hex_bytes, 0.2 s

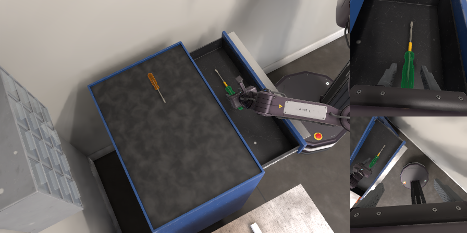R 222 830 929, 0 100 0, 31 0 95, 110. L 135 1278 654, -29 77 57, 89 0 45, 52. Camera 2159, -9 91 40, 100 10 0

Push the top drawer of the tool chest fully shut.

80080080080080080000088A80577580080080086E
